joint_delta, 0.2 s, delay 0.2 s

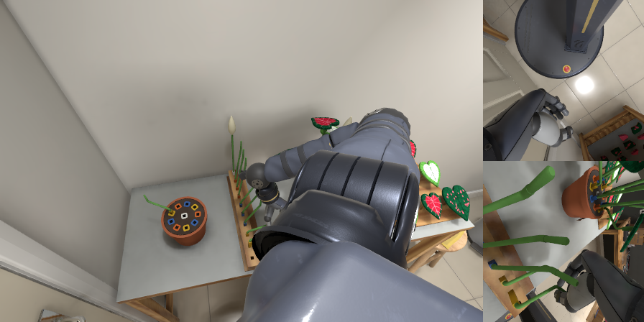R joints -17 72 -29 108 67 -83 132, 184 -396 926, -27 55 -79, -48 -79 -39, 0, tips 13 24 123, 19 41 117, 5 34 96, -9 33 67, -20 34 63. L joints -6 10 -96 13 36 -14 17, -96 308 594, -61 52 -59, -40 44 80, 21, tips 15 -29 124, 21 -64 125, 4 -65 125, -12 -65 122, -28 -67 109. Torso joints 927. Base. Head -56 49. Camera 94 -65 1636, 37 -55 -75, -83 -56 0

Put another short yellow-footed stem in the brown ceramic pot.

R484590526600534485500500t501505499i500501499m500500500r499500500l501500500 L500500500500500500500501t500500500i500500500m500500501l500500500 B500500500
